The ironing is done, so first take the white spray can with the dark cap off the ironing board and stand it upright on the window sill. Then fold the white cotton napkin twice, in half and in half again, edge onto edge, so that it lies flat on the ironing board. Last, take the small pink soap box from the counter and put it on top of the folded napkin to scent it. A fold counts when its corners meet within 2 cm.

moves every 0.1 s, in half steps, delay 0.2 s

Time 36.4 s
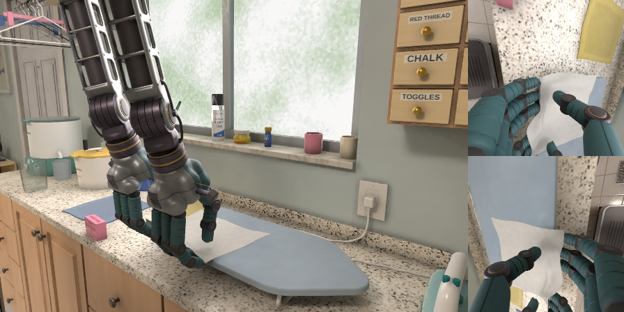C512 R478597446523593527439536429036t500474732i537550735m500539735r463543735e428408413 L443596479524593527561464570030t500531732i537472734m500472734r463472735e388408454

Rt500502500i500496500r500496500 L497498498i500504500m500504500
Ri500491500m500491500r500491500 Lt500498499i500500501m500501500r500501500
Rt500504501i500495500m500494500r500495500 Lt500499500i500500501m500501500r500501500
Rt500504500i500495500m500494500r500494500 Lt500495500i500505500m500504500r500505500
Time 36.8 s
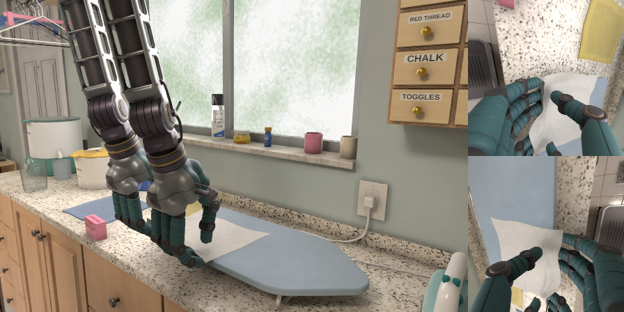C512 R478597446523593527439536429030t500477732i537547735m500535735r463539735e428408413 L443596478524593527561464571021t500526732i537476734m500476734r463477735e388408454

Rt500505500i500495500m500494500r500495500 Lt500496500
Rt500505500i500495500m500494500r500495500 Lt500495500i500506500m500504500r500505500
Rt500505500i500495500m500494500r500495500 Lt500495500i500505500m500504500r500505500
Rt500505500i500495500m500494500r500495500 Li500505500m500504500r500505500
